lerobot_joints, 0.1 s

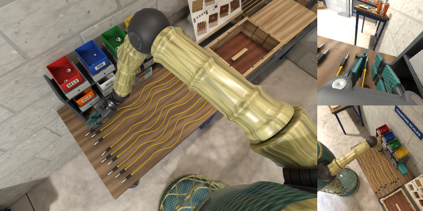R joints 99 0 10 84 -92 53 18, 775 71 66, 11 89 -44, 99 -12 0, 22. Torso joints 773. Camera 306 33 984, 29 -28 -92, -72 -70 -2
{"j1.pos": 98.9, "j2.pos": 0.0, "j3.pos": 9.9, "j4.pos": 83.6, "j5.pos": -91.9, "j6.pos": 53.2, "j7.pos": 17.5, "grip.pos": 20, "t1.pos": 773.1}

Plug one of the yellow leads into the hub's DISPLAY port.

{"j1.pos": 98.5, "j2.pos": -0.2, "j3.pos": 9.9, "j4.pos": 83.1, "j5.pos": -91.8, "j6.pos": 53.1, "j7.pos": 17.7, "grip.pos": 20, "t1.pos": 773.1}
